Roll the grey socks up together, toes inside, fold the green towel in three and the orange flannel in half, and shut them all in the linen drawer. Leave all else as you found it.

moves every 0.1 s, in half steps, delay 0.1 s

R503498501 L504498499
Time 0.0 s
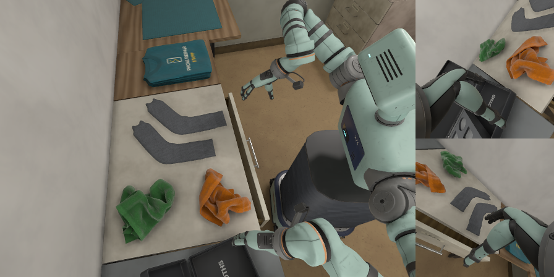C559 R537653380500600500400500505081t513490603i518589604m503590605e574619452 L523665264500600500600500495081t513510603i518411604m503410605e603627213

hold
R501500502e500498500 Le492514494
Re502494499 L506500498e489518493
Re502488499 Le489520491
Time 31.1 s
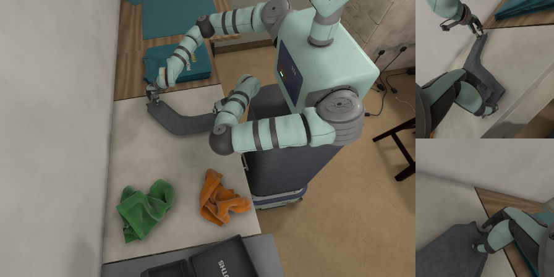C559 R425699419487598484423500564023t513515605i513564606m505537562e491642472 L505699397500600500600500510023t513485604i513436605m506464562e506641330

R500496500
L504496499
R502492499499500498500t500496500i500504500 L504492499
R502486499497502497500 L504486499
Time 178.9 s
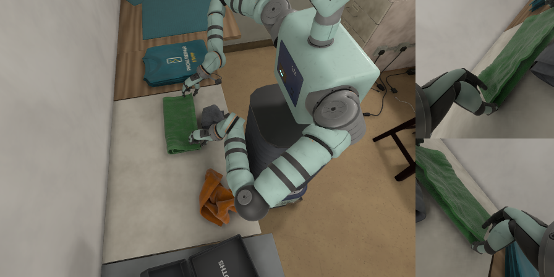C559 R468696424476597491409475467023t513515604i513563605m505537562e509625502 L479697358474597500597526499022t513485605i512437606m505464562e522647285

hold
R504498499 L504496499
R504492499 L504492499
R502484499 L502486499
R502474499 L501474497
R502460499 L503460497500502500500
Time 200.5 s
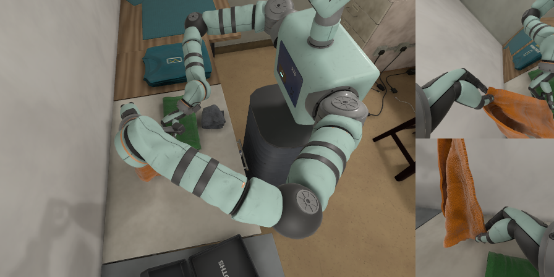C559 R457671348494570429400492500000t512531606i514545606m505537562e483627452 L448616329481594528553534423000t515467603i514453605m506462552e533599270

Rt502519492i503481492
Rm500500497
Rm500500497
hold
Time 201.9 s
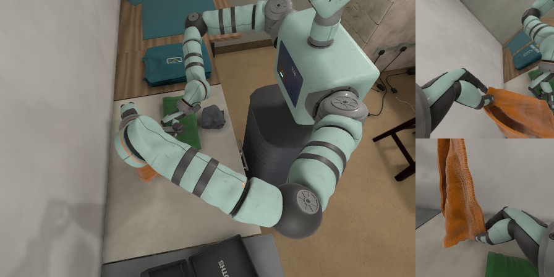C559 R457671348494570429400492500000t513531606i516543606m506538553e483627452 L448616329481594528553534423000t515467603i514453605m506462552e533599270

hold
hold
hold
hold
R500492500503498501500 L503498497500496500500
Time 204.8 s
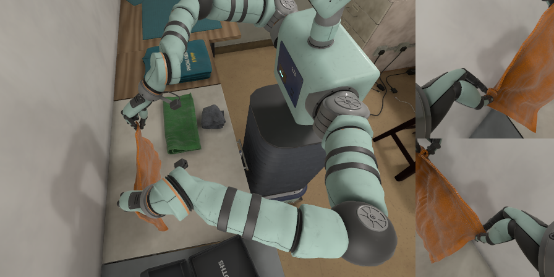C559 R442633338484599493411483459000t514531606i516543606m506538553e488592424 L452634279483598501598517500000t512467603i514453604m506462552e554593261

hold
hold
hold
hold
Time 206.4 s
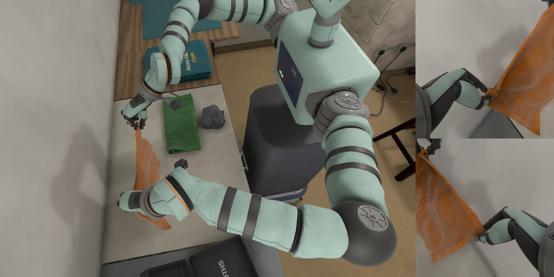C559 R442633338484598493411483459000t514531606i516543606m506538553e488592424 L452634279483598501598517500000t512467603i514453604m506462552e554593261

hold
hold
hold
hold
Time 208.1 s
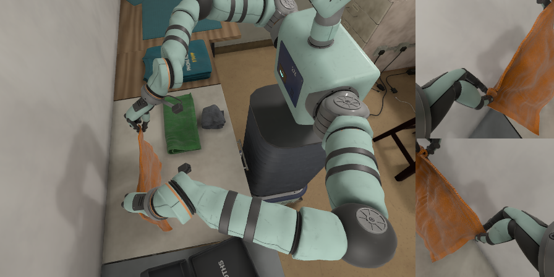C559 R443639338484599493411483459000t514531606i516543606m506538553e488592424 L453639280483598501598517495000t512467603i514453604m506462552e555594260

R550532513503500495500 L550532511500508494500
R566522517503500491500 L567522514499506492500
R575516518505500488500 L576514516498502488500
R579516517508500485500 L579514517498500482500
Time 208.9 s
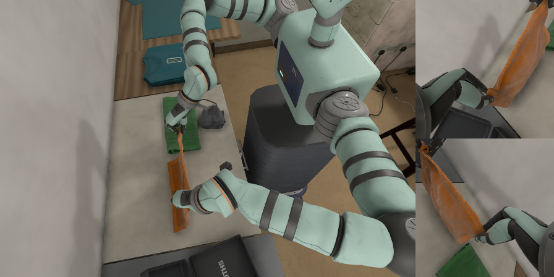C559 R472651344502600501409502458000t514531606i516543606m506538553e488590427 L482651285502600500600498491000t513468603i514453604m506462552e571595256

R569540514508502481500 L569538514497500478500
R563546514507500483500 L562546512498500482500
R555552514506500486500 L556552512500500485500
R543554511505500490500 L543552509499502490500
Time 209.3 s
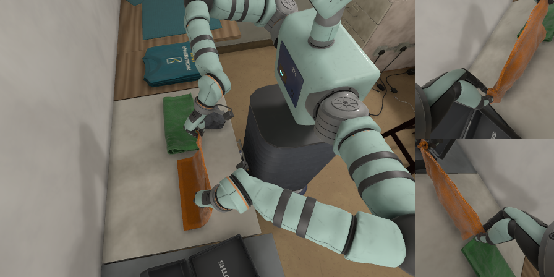C559 R486660346514599507410516459000t514531606i516543606m506538553e489591425 L496661287516599499598484491000t513468603i514454604m506462552e577596256

R532550509 L532548507498502492500
R523538507501500496500 L523538505
R515524508 L516522503499500498500
R508512506 L509510503
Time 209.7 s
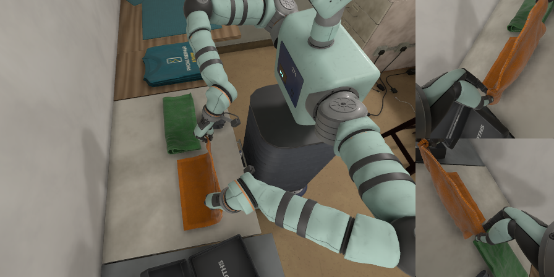C559 R492670347519598509411520459000t514531606i516543606m506538553e488596422 L502671288520598498598480491000t513468604i514454604m506462552e578597255

hold
hold
hold
R494504502499502503500 L498502501501498502500
R485510500497504505500 L493508498500496506500
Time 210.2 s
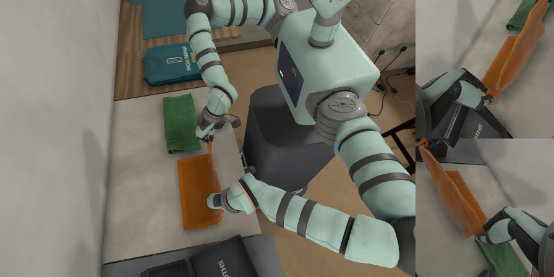C559 R492671347519598509411521459000t514531606i516543606m506538553e488597421 L503672289520598498597480491000t513468604i514454604m506462552e578598255

R474518498495506510500 L482518495500494513500
R461528496493506517500 L470528493501494516500
R449538493492508519500 L459536490502494520500e465510501
R441544492492508519500 L448542489501492523500e454514500
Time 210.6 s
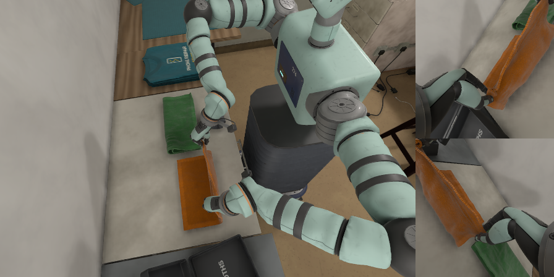C559 R486676346511599505408512462000t514531606i516543606m506538553e487600420 L498676287512599499599488495000t513468603i514454604m506462552e576599255

R443550491492508519500t501519493 L446546490498494521500e449526499
R445552492492508521500 L448552489498494521500e451538499
R454556494492506519500 L453554492500494521500e459550496
R461556496493506517500e504532492 L460554494500494519500e466556498
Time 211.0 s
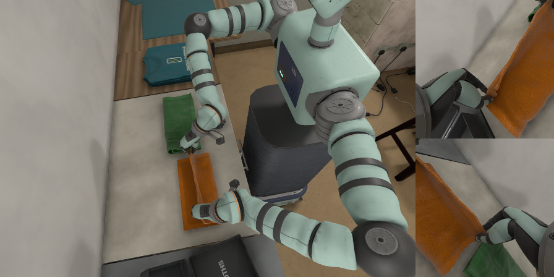C559 R473687343497600500406497467000t513531606i516544606m506538553e487610417 L486687284497600500600503500000t512468603i514453604m506462552e566604255

R470548497494506514500e505548484 L471548495499492517500e473552500
R479540498496506514500 L478540497500494513500
R486528502497506509500 L485524499499496509500
R492518502495504506500 L492514501498496507500
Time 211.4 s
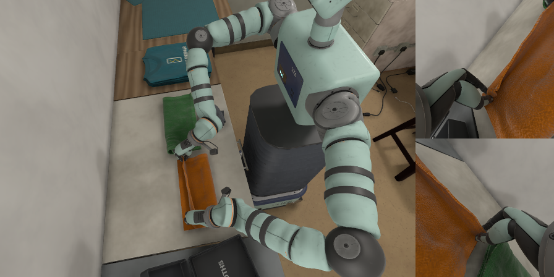C559 R465698341486599496405486471000t513532606i516544606m506538553e488619414 L478698283486599500599514505000t512467603i514453604m506462552e560614255

R499508503 L498506501
hold
L501500502
hold
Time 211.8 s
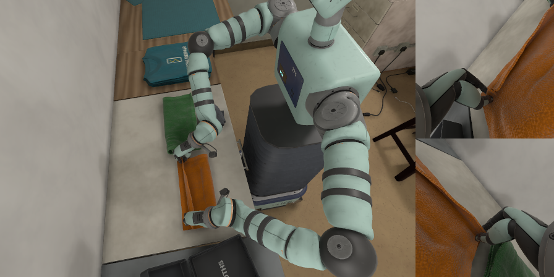C559 R464700341484599495405483473000t513532606i516544606m506538553e488622414 L477700283483598499598517506000t512467603i514453604m506462552e559617255

Rt501518493 Lt502490497
Rt500510496i500491496m500499502 Lt501496498i500504498m500500502
R499498503t500496499i498507500m500498506 L498498501t501508501i499493501m500501506
R496498501t499486499i497518500m500499506 L496498501497500499500t501516501i499485501
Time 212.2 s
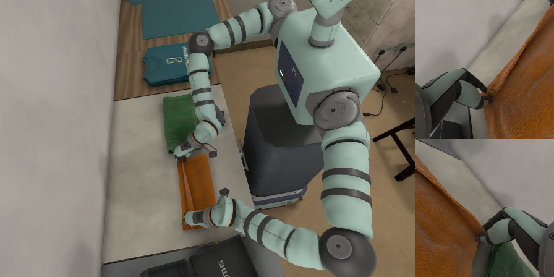C559 R464700341484599495405483473000t513531605i515544606m506537554e488622414 L477701283483598499598517506000t512468603i514453604m506462553e559618255

R494500502t500484499i498519499m500500505 L494498502496500499500t501517501i499484501m500501507
R494500502t500483499m500500505 L492498502494500500500t500517501
R494498502t500486499i500506499 L492500502494498500500t500514501i500496500m500500504
R494498500t500488500i500501500 L493500504494498500500t500512501
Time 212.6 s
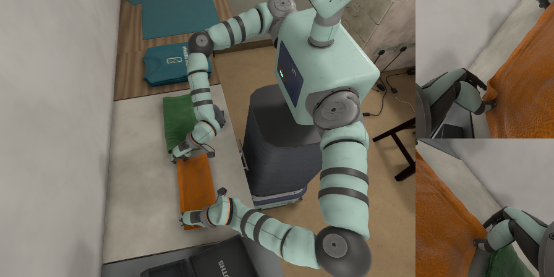C559 R462700341484599495405483473018t513519604i513562605m506536561e488622414 L475700283483598495598517506017t513480604i513437605m506464561e557618255

R494500500t499491500 L492500502494500500500t500511501
R494500500 L492502502494500500500
R494500500 L492504502494498500500t500508500
R494502500t499497501 L492504502494498500500t500506500
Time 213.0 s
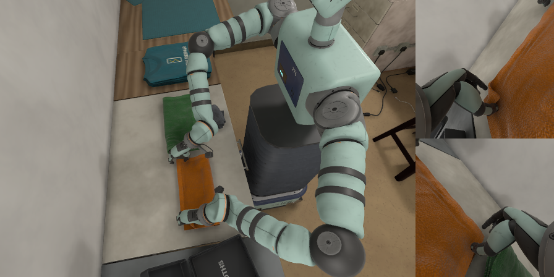C559 R460700340484599495405483473026t513511603i513563605m506536562e488623414 L473700283484598491598517506024t513487604i513437605m506463562e555618256

R492502501t499499501 L492504501494500502500t500504500
R492502501t499502501 L490504501494500502500t501502501
R494502500t498504501 L492504501t501499501
R494504502501500502500t498506501 L494506500496500501500t501496501
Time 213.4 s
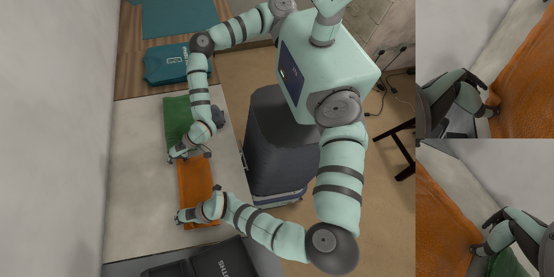C559 R459700340484599495405483473028t513509604i513563605m506536562e488623414 L471700283484598487598517506030t512493604i513437605m506463562e553619257

R494502502t498507500 L496504501t501493501
R496496501t499507500 L497498503t501491500
R498486501t499506500 L500488506t501490500
R499470503t499505500 L504472513t501491500
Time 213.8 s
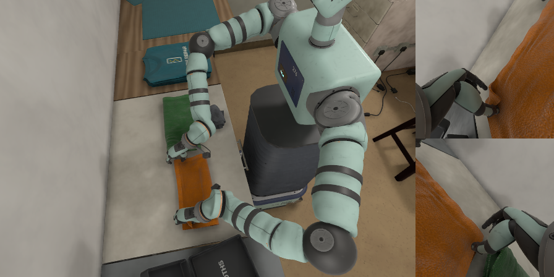C559 R458699340484599495405483473022t512515605i513563605m506536562e488623413 L471699283484598485598517506026t513488605i513437605m506463562e552619257

R500454506e496464508 L507454523
R502442518500502500500t501500500 L514442538503498503500t500499500
R498436532500504500500t501496500i500502500 L523440552506496505500t500504500i500498500
R492438549500508500500t501492500i500506500 L526444567508494506500
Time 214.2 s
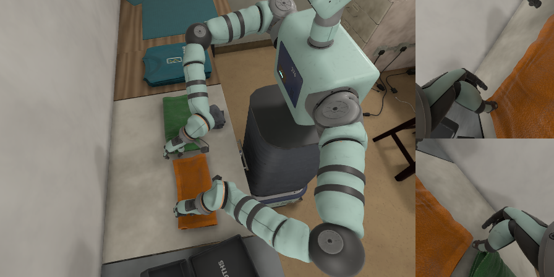C559 R457689342483599496405483474019t512518605i513563605m506536562e487616416 L472690289483598487598518507019t513482605i513437605m506463562e554615256

R488444561500510500500 L527450578511494509500t500504500i500498500e489490506
R486452561500510500500 L525458578511494509500
R487458559500508500500e496462545 L524466568509494508500i500499500
R491468545502506499500 L518476551508496506500
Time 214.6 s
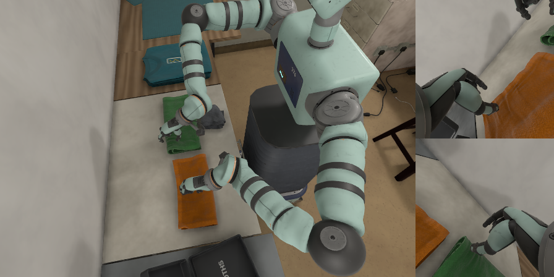C559 R455678355483598496403482481029t512511605i513568605m506536562e484606427 L478680305477597493596524514025t513486605i513435605m506463562e553612257

R496480528502504499500 L513484534506498505500
R500490513 L507492517
R499494504500502500500
hold
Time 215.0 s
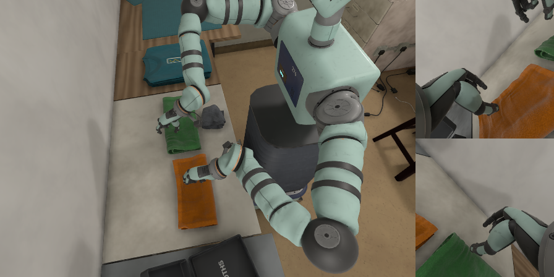C559 R453675360483598497403483483029t512510605i513568605m506536562e484601432 L480677311474597496595526516025t513487605i513434605m506463562e550613258

hold
hold
L503496503
B498499500
B490496500
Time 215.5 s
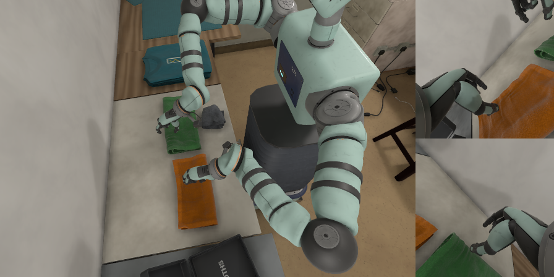C559 R453675360483599497403483483029t512510605i513568605m506536562e484601432 L480677311474597496595526516025t513487605i513434605m506463562e550613258

B479491500
B469486499
B460482499
B452479499
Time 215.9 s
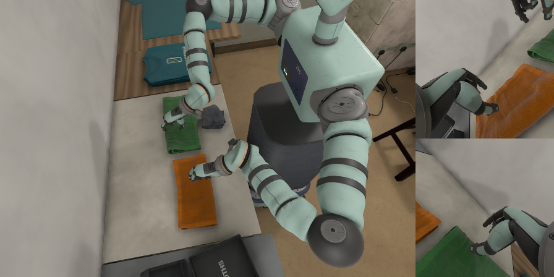C559 R460675364483599497403483483029t512510605i513568605m506536562e492601438 L486678315475597496595525516025t513487605i513434605m506463562e558613263

B447476499
B443475499
B442474500
B443475499
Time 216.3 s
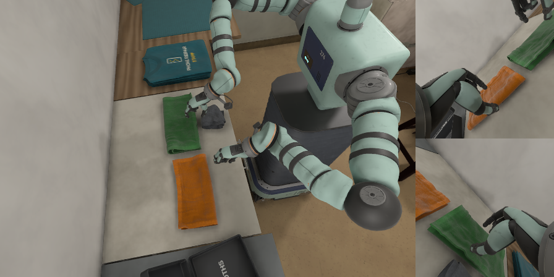C559 R482674379483598497403483484029t512510605i513568605m506536562e513601452 L508677331474597496595526515025t513487605i513434605m506463562e578613277

B445476499
B450478499
B456480499
B464484499
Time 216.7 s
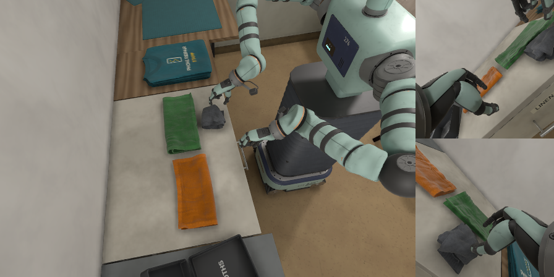C559 R504674394483598497403483484029t512510605i513568605m506536562e535601466 L530677345474597496595526515025t513487605i513434605m506463562e600613292

B474489500
B485493500
hold
hold
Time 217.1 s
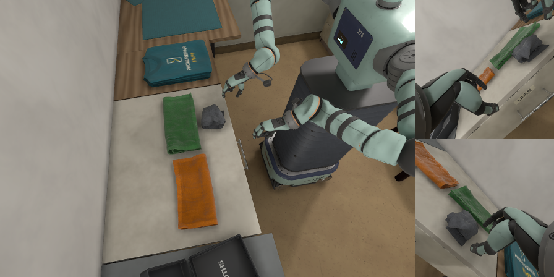C559 R516674402483598497403482484029t512510605i513568605m506536562e546601474 L541677353474596496595526515025t513487605i513434605m506463562e611613299

hold
hold
hold
hold
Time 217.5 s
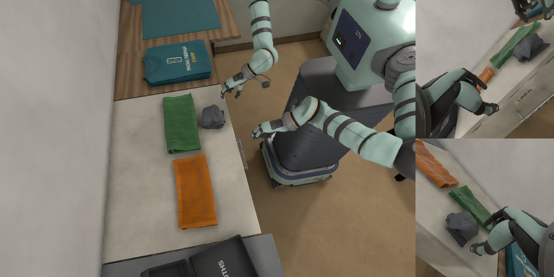C559 R514675401483599497403483484029t512510605i513568605m506536562e546601474 L540678352475597496596526515025t513487605i513434605m506463562e611613299

hold
hold
L503510501499500503500
L508524506498500507500
